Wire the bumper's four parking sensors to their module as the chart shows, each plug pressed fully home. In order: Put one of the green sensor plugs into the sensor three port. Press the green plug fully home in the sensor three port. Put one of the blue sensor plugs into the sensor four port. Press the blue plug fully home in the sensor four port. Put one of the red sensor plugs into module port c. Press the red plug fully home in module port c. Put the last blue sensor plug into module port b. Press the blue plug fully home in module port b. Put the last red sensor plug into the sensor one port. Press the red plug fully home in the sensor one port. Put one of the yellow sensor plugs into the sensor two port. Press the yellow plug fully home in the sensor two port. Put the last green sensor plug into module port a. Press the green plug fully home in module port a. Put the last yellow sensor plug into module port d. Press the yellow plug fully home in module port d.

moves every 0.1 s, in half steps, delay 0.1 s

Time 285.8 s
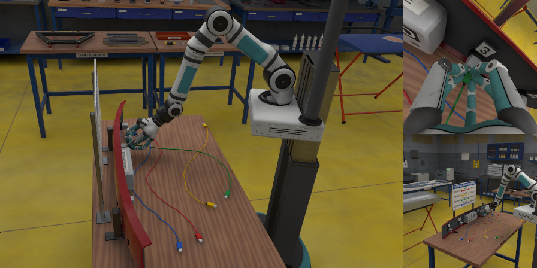C530 R433706580427566481498525597017t500482643i514496640m508511640r493518643l483491643e520572597

hold
Rl504505498
hold
hold
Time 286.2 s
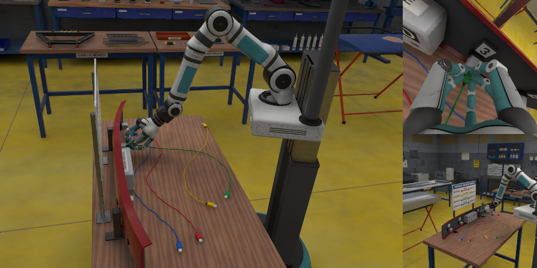C530 R433706580428566481498525597017t500482643i514496640m508511640r493518642l483491643e519572596

R500496502497500516500i500500501r501494498
R500494502493500529500t500497501i503498502m503503502r498497500l500504500
R503492503492500537500t500492503i510496505m507509505r494503503l494501503
R505488503494498538500t500489504i513495505m509513506r491507504l489500504
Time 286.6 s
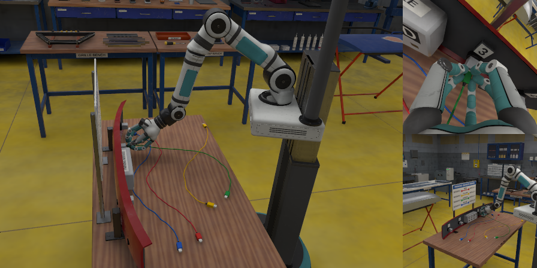C530 R433705580420556479494527596020t500481643i515495642m509512641r492519643l482491643e518574597

R507488504494498538500t500491503i512496504m508511504r492506503l490500503
R513492505493500533500i507498502r493504502l492500502
R521496507495500521500m502503501r497501501l497500501
R523500507497500512500t500502500i499501500m499499500r500498500l502500500
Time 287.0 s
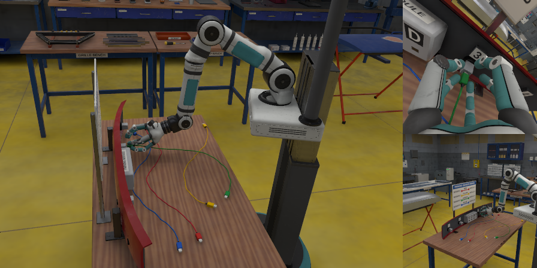C530 R434703580409534477487529595044t500470647i528491646m517524646r482524647l471491647e513581597

R523502507t500505500i496502500m497497500r503496500l505501500
R523506507500500502500t500505500m497496500r504495500l506501500
R515506505t500505500i496501500m498496500r504496500l505502500
R508506502t500505500i495501500m498496500r504495500l506502500
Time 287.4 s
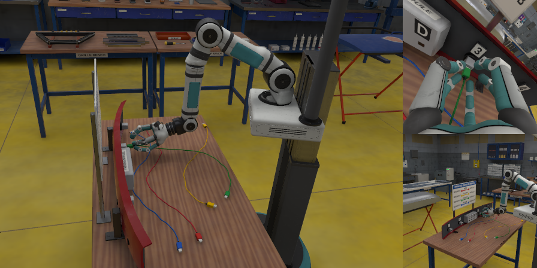C530 R439704582408531476486530594035t500475647i525492646m515521646r485521647l476492647e511584598

R504504501t500505500m497496500r503495500l506502500
R502502500i495501500m497496500
R502502502t500503499i497501499m498497499r503496498l504501498
R502504502t500501500i498501500m499498500r501499499l501500499
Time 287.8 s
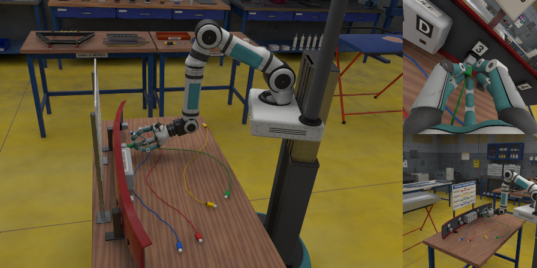C530 R439705582408531476485529594024t500480647i520493647m512517647r488516647l481494647e511585598

R500502502m499499500
R494500499
R490498498
R490496498
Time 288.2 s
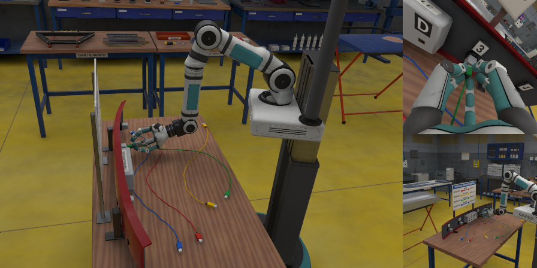C530 R438706581408531476486529594022t500481647i519494647m511515646r489515646l482494646e510586598

R484492497
R480492496r500500501
R480494498r501500501l500500501
R476492497r500501501l500500501
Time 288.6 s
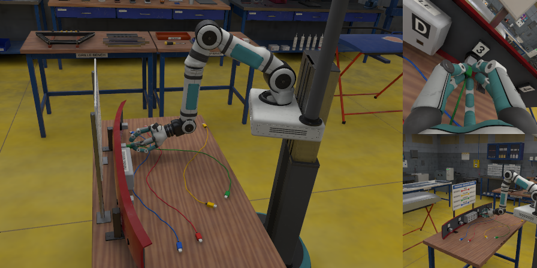C530 R437706581408532476486529595022t500481647i519494647m511515646r489515646l482494646e510586597

R473492494
R469492493
R466492495r501501502
hold
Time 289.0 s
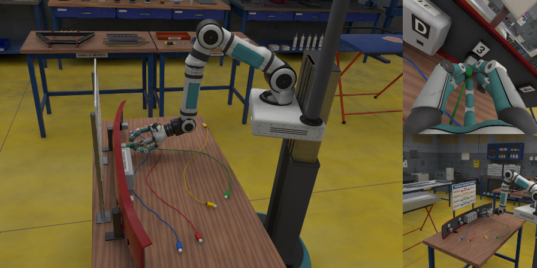C530 R437706581409533476486529595022t500481647i519494647m511515646r488516646l482494646e511585597

R468492495l500499502
hold
hold
R478494497
R490494500
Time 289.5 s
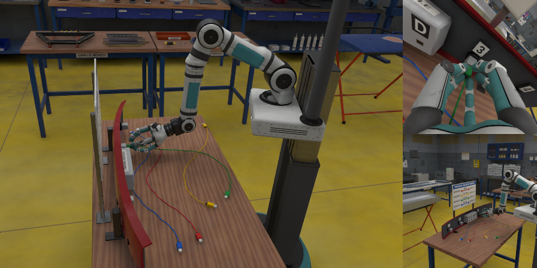C530 R437706581409533476486529595022t500481647i519494647m511515646r488515647l481494647e511585597

R500496502
R507494504t500498500i501500500m501501500r501503501l500499501
R518486504500500498500t500495500i504499500m503504500r498506501l495497500
R526476504502500490500t500492500i508497500m505507500r495508500l492497500
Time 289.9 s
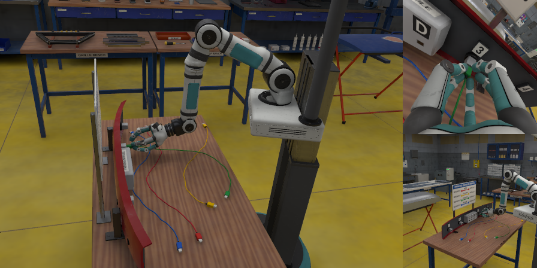C530 R437705581408532476486529595024t500480647i519494647m512516646r489517648l481494648e511585598

R527466500503500486500t500490500i510497500m506509500r493508499l490497499
R521460497504500484500t500491500i510497500m506508500r494507499l491497499
R514456501504504482500
R511454513504512482500
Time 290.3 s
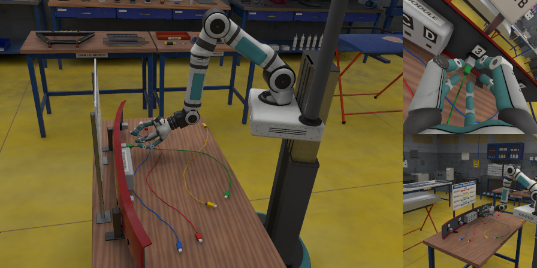C530 R442698581412542478489528595046t500469647i529491646m518525646r482525647l471490647e517574597

R506458538504526482500
R501464562502540482500l499500500
R494476574500548484500
R486488579499552485500
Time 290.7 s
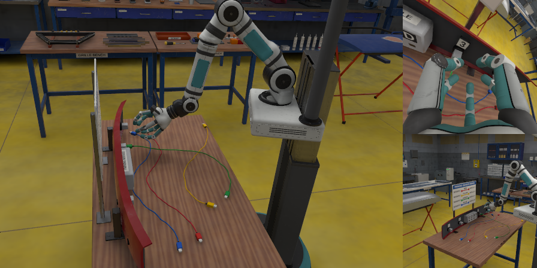C530 R443691593416555501519526595050t500467647i532490646m519526646r481527647l469490647e530560596

R479500583499554487500
R473508586499552487500
R470526590498546489500
R468540587498538491500
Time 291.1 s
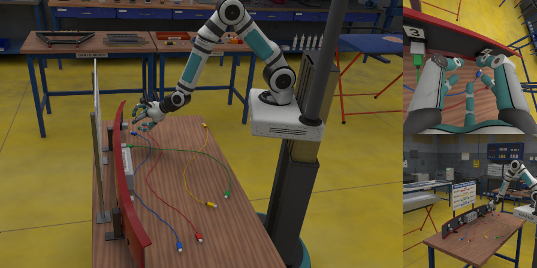C530 R438692609426562526550525583050t500467647i532490646m519526646r481527647l469490647e529561597

R476546569499524496500
R488540546
R497526524
R499510512
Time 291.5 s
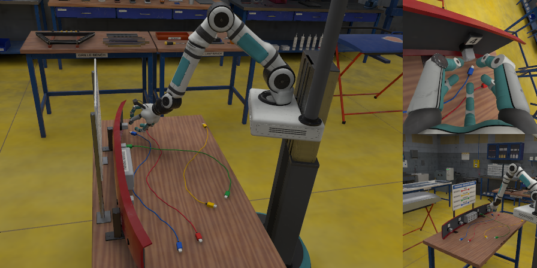C530 R433702622432564536562524575050t500467647i532490646m519526646r481527647l469490647e521570601

R503502505
hold
hold
hold
R500504508t500504500i497501500m498498500r502496500l503501500
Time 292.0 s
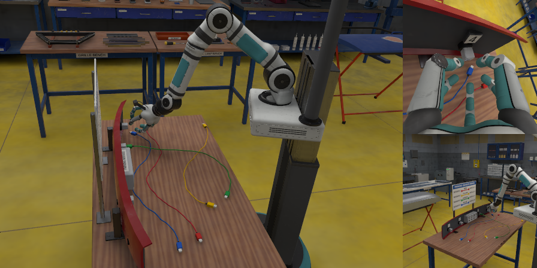C530 R433702622432564536562524575050t500467647i532490646m519526646r481527647l469490647e520570601

R499510514t500505500i495501500m497497500r503495500l505502500
R495516521t500505500
R494520525t500505500i495501500m498496500r503496500l505502500
R496524526t500503500i496501500m498496500l504501500
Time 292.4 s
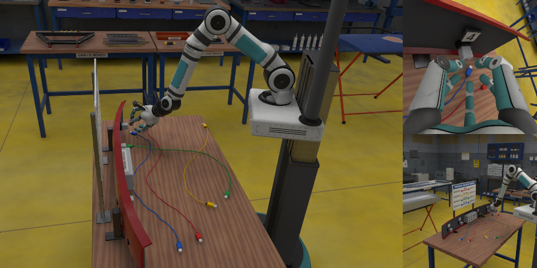C530 R432706626432564536562524575039t500473647i527491647m517523646r484522647l473491647e518573604

R497526524t500503499i497501499m498497499r503496498l503501499
R497528522t500506497i492503496m495494497r506492496l508503496
R498530518t500501500i499501500m499499500r500499500l501500500
R498532516t500498501r499502501
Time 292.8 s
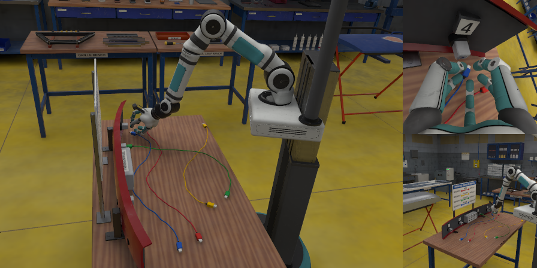C530 R431712631432564536562524575027t500478645i521493645m513518645r488517645l479493645e514579606

R499532514
R500528510i501499501m501501501
R503524507
R501516504
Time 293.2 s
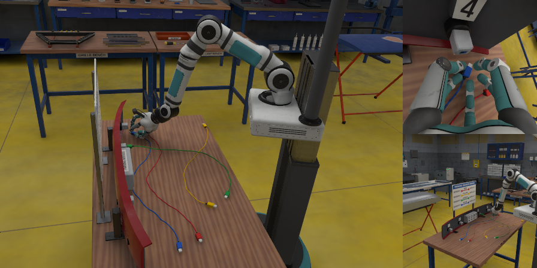C530 R430718633432564536562524575033t500475647i523492646m514520646r486520646l477492646e512583608

R502510502
hold
Rr498500501l498500501
Rr498501501
Rr497501501l497501501
hold
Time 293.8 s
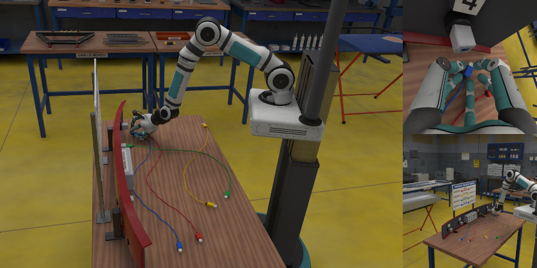C530 R431720633432564536562524575033t500475647i524492647m515520646r487520646l478492646e511585608

R502502500500500500500l497501501
Rt500502500i498501500m499499500r499499501l500501501
Rt500502499i498501499m499498499r500498499l501501499
R504500501t500505498i493503497m496494497r503494497l506503497
R504500501t500508497i489504495m493491495r505490495l510505495
R504500499t500505498i493502497m495494497r503494497l506503497
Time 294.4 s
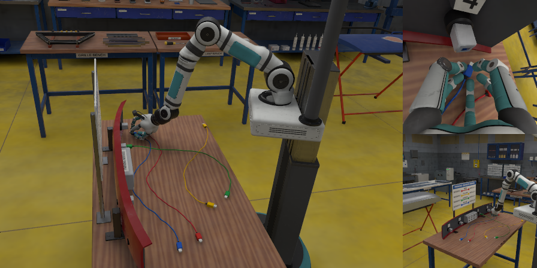C530 R431720633433564536562524575022t500480645i517495644m511515644r490515644l483494644e511585608

R504500499t500505498i493502497m496494497r504494497l507502497
R504502499t500496503i506498504m504505504r496505504l494498504
Rt500499503i503499504m502503504r498503504l496499504
R504500501t500500503i502499504m501502504l497499504
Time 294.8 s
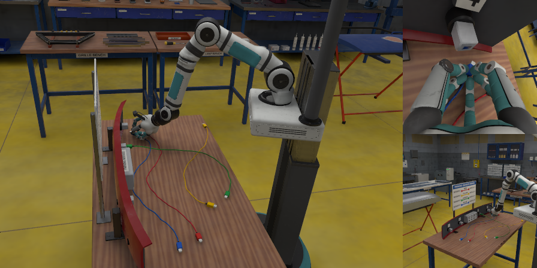C530 R431721632432564536562524575018t500481645i516495644m510513644r491513644l485495644e510585608

R504500501t500503500m499498501r500499502l501500502
Rt500503498i496501498m498497498r502498499l503501499
Rt500507497i490503495m494492495r505493496l509503496
Rt500509496i487504493m492490493r507490493l512505493
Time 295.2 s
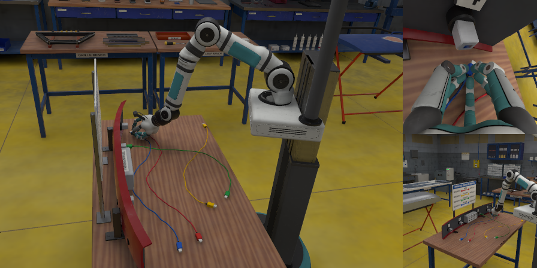C530 R431721632432564536562524575015t500484645i515495646m509513645r491513645l486495646e510585608

Rt500506498i492503496m495494497r504493496l507503496
Rt500501499i498501499m499498499r501497498l503502498
Rt500496502i506498503m503504503r496503503l495500503
R508492502r495503503l494500503
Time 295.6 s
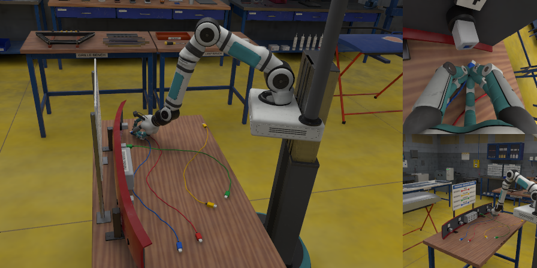C530 R431721632432564536562524575009t500487644i510497644m507509644r494511644l489495644e510586608

R514486503r495503503l494500503
R523490507t500499501r498501502l497500501
R529500509r501500500l500499500
R523508505l501500499
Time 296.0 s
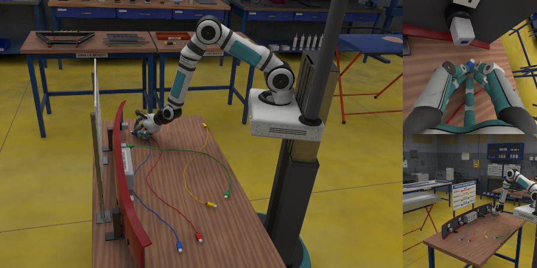C530 R435720633432564536562524575017t500484646i515495646m509513646r489514648l483495647e511583608

R510508502
R503506503l501501500
hold
hold
